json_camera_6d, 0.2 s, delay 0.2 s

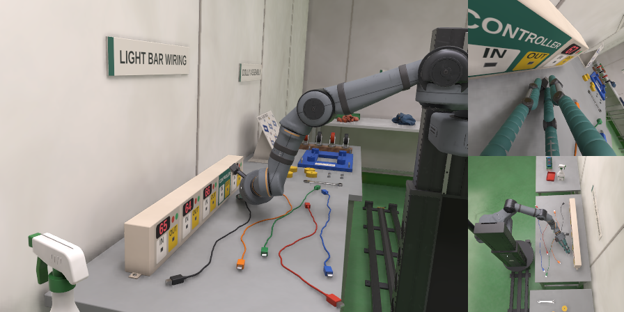R 31 126 1425, -24 19 95, -6 -98 18, 20. Base. Camera 442, 4 -98 -21
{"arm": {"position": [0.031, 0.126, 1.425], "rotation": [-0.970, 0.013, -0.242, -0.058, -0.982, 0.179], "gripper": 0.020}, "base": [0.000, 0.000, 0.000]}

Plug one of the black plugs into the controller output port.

{"arm": {"position": [0.031, 0.107, 1.421], "rotation": [-0.970, 0.013, -0.242, -0.058, -0.982, 0.179], "gripper": 0.010}, "base": [0.000, 0.000, 0.000]}
